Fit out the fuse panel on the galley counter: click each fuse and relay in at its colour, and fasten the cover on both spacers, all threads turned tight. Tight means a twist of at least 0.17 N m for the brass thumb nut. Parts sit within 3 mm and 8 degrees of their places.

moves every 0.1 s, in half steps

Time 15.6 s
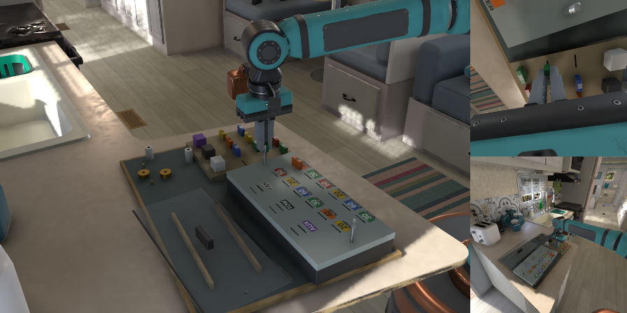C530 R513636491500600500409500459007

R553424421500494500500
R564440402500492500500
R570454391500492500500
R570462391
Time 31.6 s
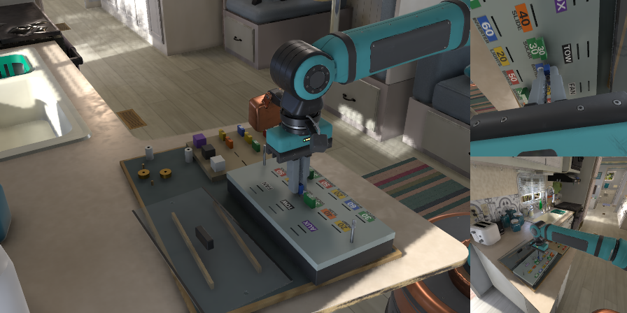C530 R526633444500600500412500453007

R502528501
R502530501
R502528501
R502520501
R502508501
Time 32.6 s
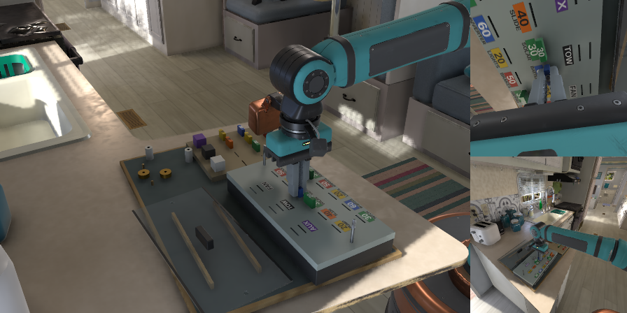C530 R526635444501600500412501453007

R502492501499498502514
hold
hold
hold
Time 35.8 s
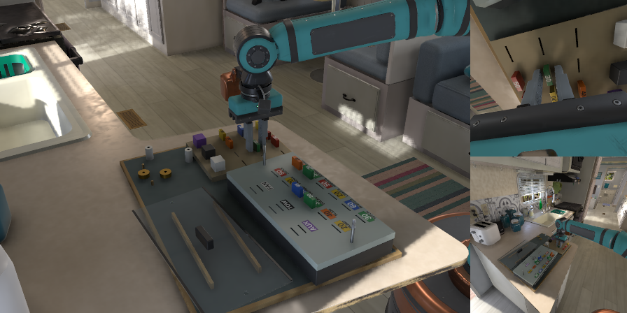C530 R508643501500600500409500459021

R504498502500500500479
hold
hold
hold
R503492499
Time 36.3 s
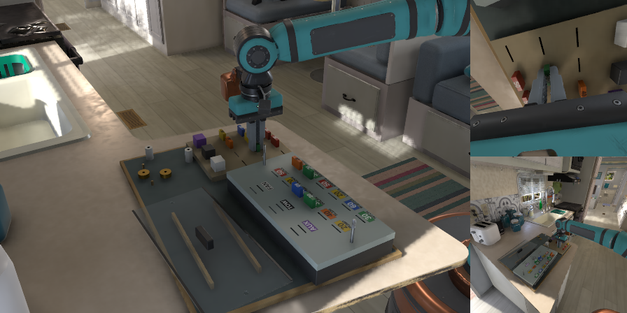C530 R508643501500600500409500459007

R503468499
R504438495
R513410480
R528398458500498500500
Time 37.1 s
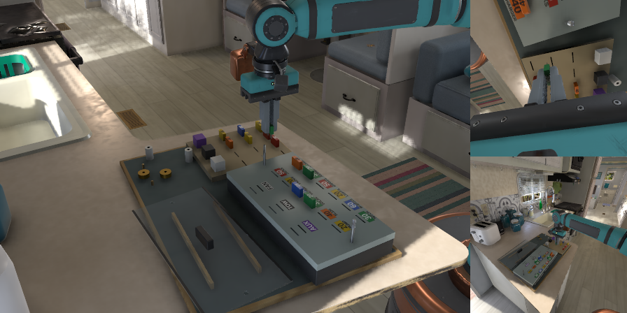C530 R516625487500600500409500458007

R570496383498496499500
R571498381
R571500381
R571500381500496500500
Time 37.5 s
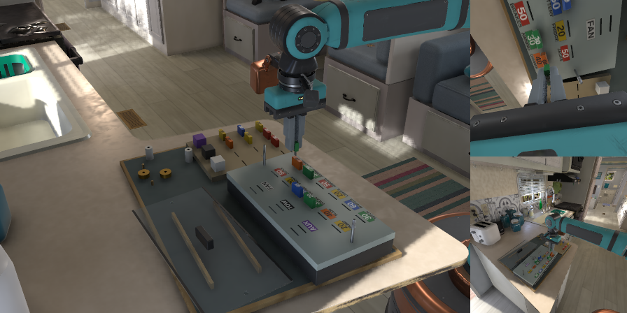C530 R528625467500600500410500456007

R571500381
R569498382
R570498383498496499500
R568500382
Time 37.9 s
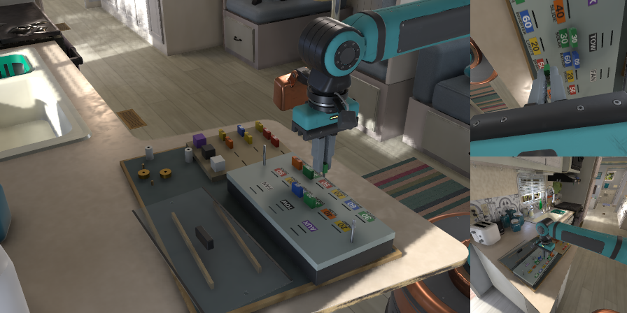C530 R539625447500600501411500455007

R569506382498496499500
R564512389
R553526412
R538534441
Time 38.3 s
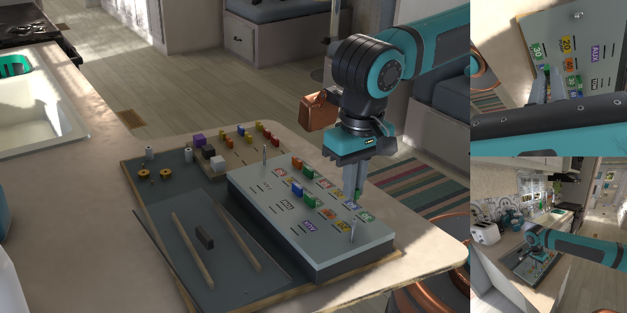C530 R549627429500600501412500453007

R520528470
hold
R504502497499498502500
hold
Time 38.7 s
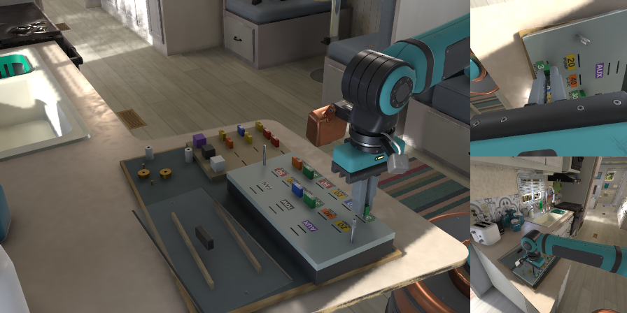C530 R552631425500600500412500453007

hold
R502498501500500500500
hold
hold
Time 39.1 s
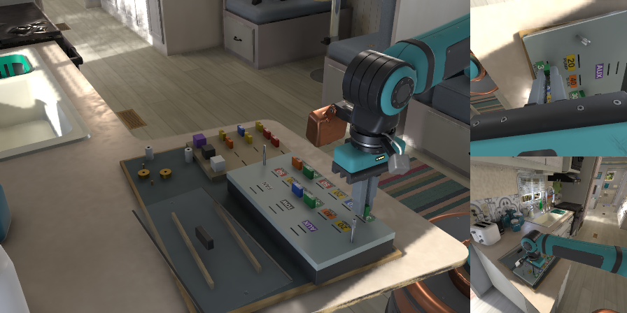C530 R552631425500600500412500453007

hold
R502498501
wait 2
R502506501
R501514503
R501524503
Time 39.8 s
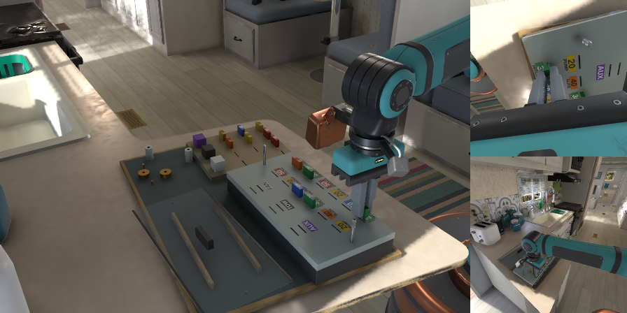C530 R552632425500600500412500453007

R502526501
R502528501
R502532501
R502530501
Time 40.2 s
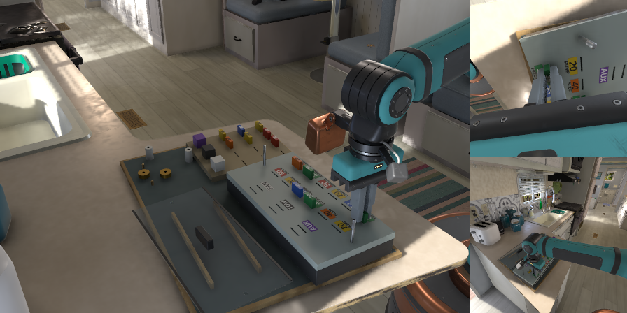C530 R552635425500600500412499453007

R502522501
R502510501
R502498501
R502494501
hold
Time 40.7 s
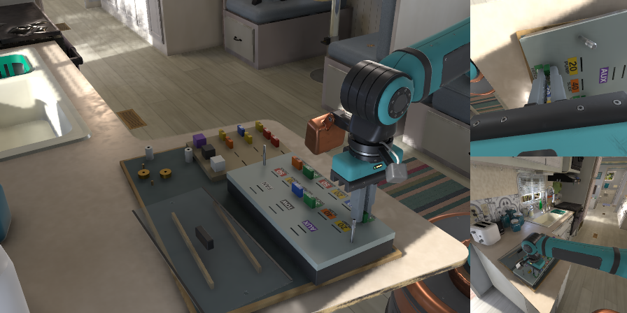C530 R551635425500600500412500453007

hold
hold
R502494501500500500514
hold
hold
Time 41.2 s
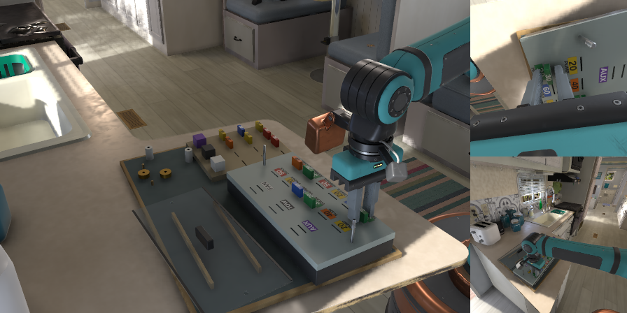C530 R552634425500600500412500453021

hold
R502482501
R502456501
R495436518
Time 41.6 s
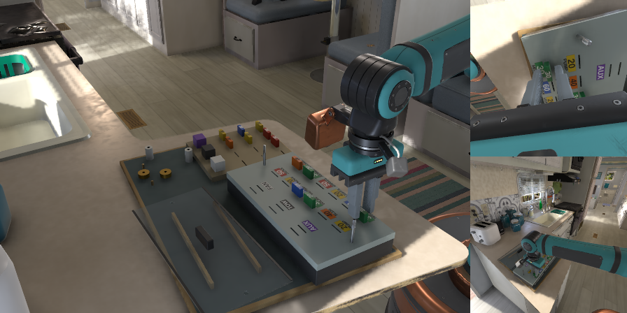C530 R551632425500600500412500453021

R483432548
R470452581500502500500
R461476606500504500500
R456498620
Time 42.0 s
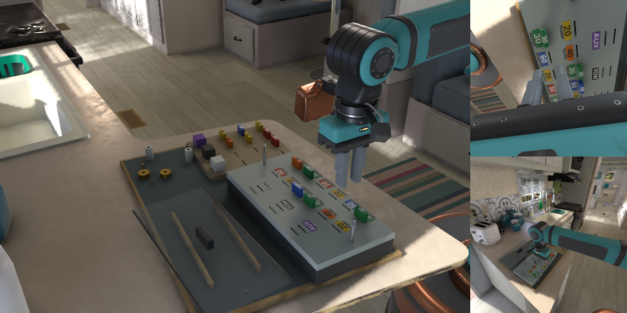C530 R547624435500600500412500453021

R455510623500504500500
R454512623
R455512623
R453512622502504501500
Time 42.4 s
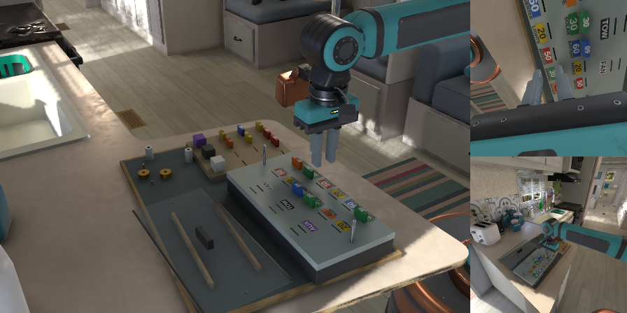C530 R538626458501600499411500455021

R455514625
R454514622502504501500
R455514623
R454512622502504501500
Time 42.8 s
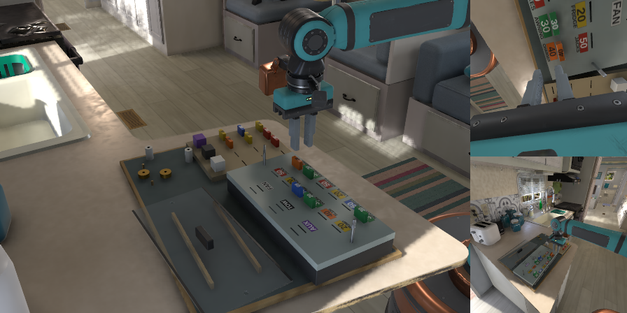C530 R530629479501600499410500457021

R454512622
R455512622501504503500
R457516619
R463524602
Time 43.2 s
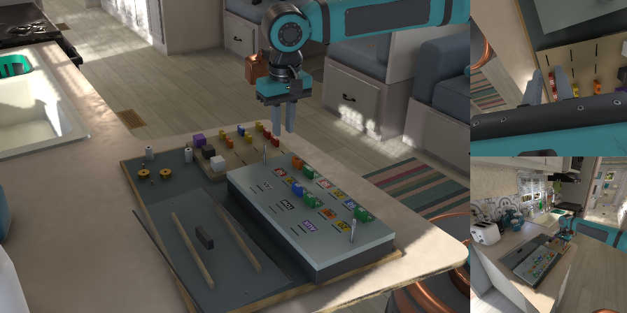C530 R523631497500600499409500458021

R473536573502502501500
R485536542
hold
hold
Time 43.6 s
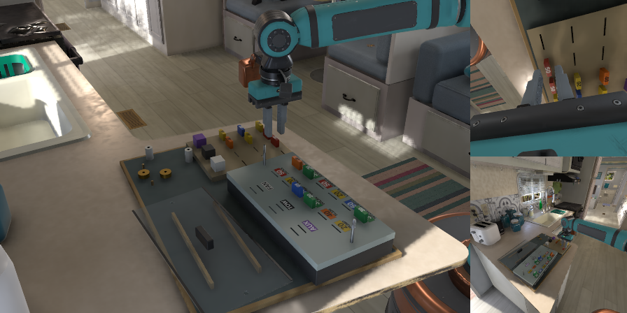C530 R519637506500600500409500459021

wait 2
R502498501
hold
R502506501
R504522500
R504532500
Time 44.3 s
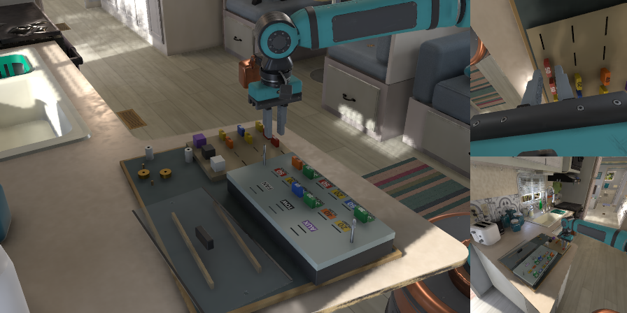C530 R519638506500600500409500459021

R503534499
R503522499
R503512499
hold
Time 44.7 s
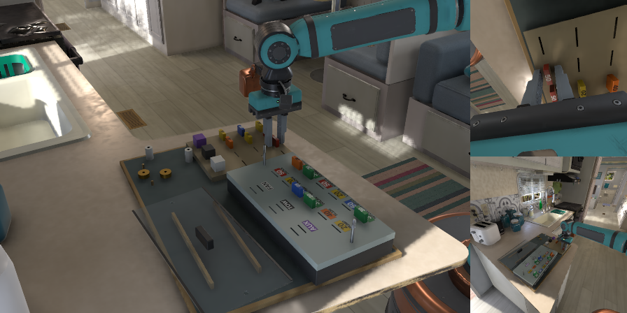C530 R519643506500600500409500459021

hold
R502498501500500500479
hold
hold
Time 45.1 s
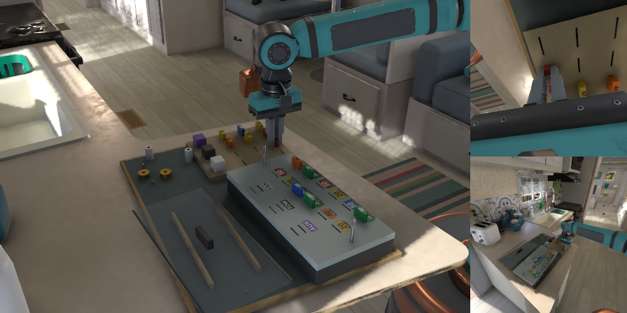C530 R519643506500600500409500459008

hold
R503480499
R503452497
R502428477
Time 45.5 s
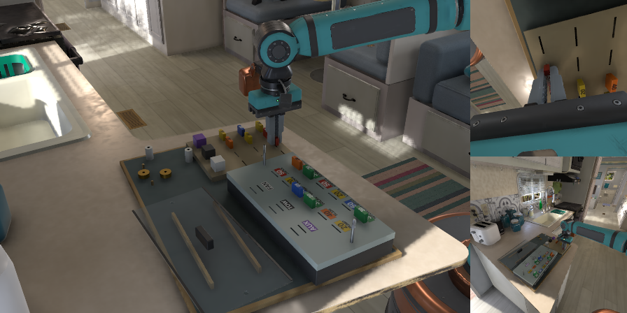C530 R519642506500600500409500459007

R498422440500498500500
R497428404500496500500
R494436381500494500500
R496440375500494500500
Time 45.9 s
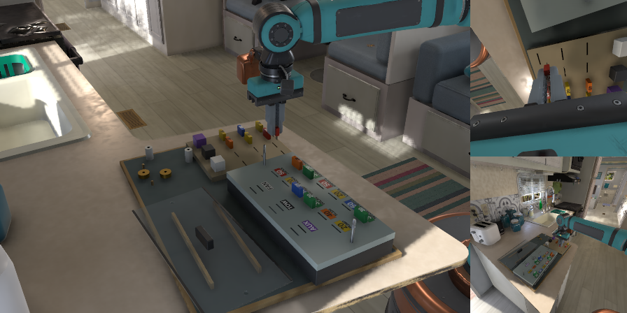C530 R519630496500600501409500458007

R495440374498494499500
R495440376497494501500
R496440376497494501500
R496472391497494501500
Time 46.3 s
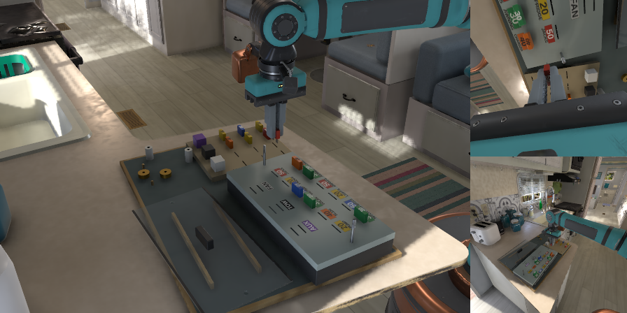C530 R517619473500600500411500454007

R498522420
R501564455
R501578480
R503562495500500500500
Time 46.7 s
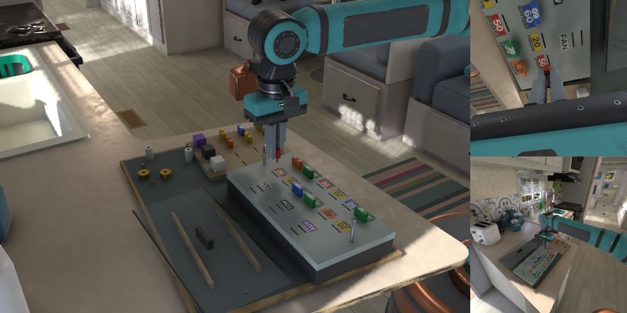C530 R516626462500600500412500453007

R503536499
hold
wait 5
R504496500
hold
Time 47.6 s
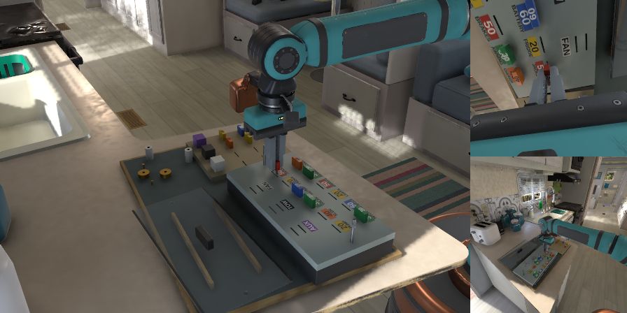C530 R516631462500600500412500453007

hold
R503504499
R503512499
R503520499
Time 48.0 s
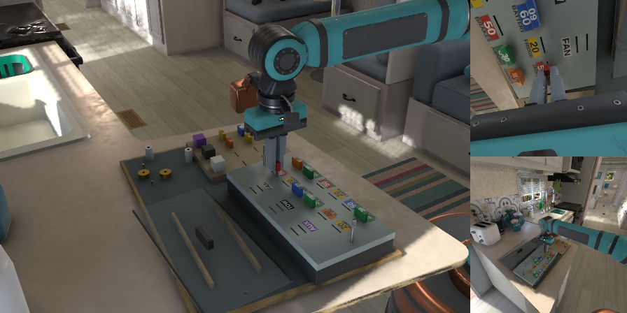C530 R517632462500600500412500453007

R504524500
R504526500
R504530500
R504528500
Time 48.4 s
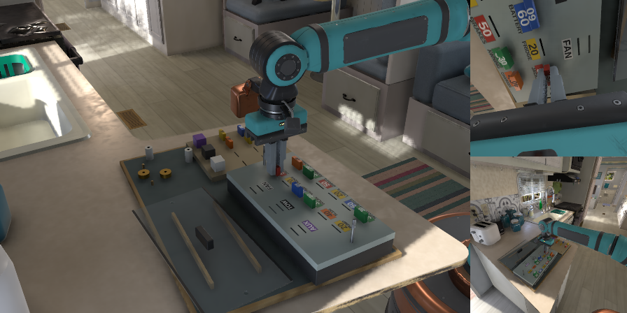C530 R517635462499600500412499453007

R504520500
R504506500
R504494500
R504490500
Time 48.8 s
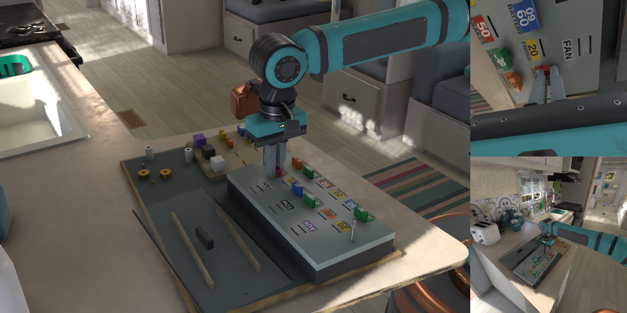C530 R517635462500600500412500453007

hold
hold
hold
R504490500500500500514
hold
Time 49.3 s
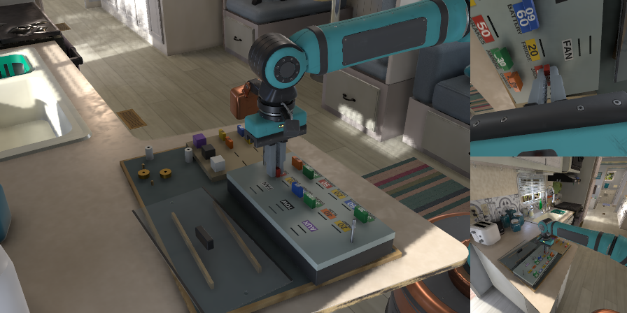C530 R517635462500600500412500453015

hold
hold
R500484500
R501458503
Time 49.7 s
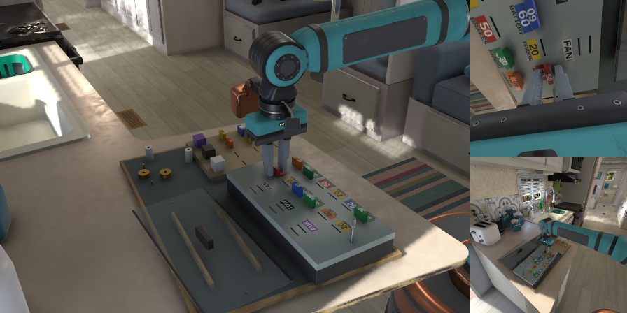C530 R517634462500600500412500453021

R495430513
R485414533
R471430559500502500500
R457466584500504500500
